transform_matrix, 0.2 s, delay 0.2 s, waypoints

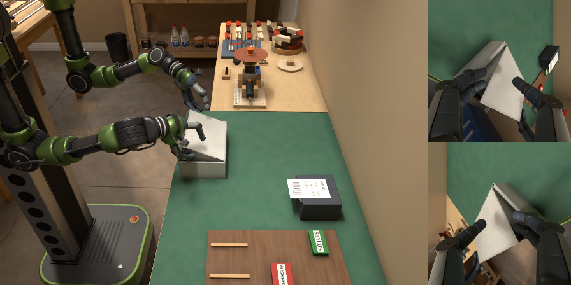R 548 -135 139, 49 35 -80, -58 -55 -60, 45, tips 0 -32 146, 12 31 146, -12 30 146. L 550 76 138, 49 -35 -80, 58 -55 60, 44, tips 0 31 145, 12 -30 147, -12 -30 146. Base. Camera 673 -935 813, -6 77 -64, 100 6 -3
right matrix: 0.648 -0.585 0.488 0.548 -0.759 -0.550 0.348 -0.135 0.065 -0.596 -0.800 0.139; gripper: 0.045; thumb: 0.000 -0.032 0.146; index: 0.012 0.031 0.146; middle: -0.012 0.030 0.146
left matrix: 0.648 0.584 0.489 0.550 0.759 -0.551 -0.347 0.076 0.066 0.596 -0.800 0.138; gripper: 0.044; thumb: 0.000 0.031 0.145; index: 0.012 -0.030 0.147; middle: -0.012 -0.030 0.146
base: 0.000 0.000 0.000

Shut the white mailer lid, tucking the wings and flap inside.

right matrix: 0.669 -0.611 0.423 0.566 -0.743 -0.556 0.372 -0.132 0.008 -0.563 -0.826 0.166; gripper: 0.030; middle: -0.012 0.020 0.144
left matrix: 0.663 0.595 0.454 0.569 0.748 -0.555 -0.364 0.074 0.036 0.580 -0.813 0.166; gripper: 0.030; middle: -0.012 -0.021 0.145
base: 0.001 0.000 0.000
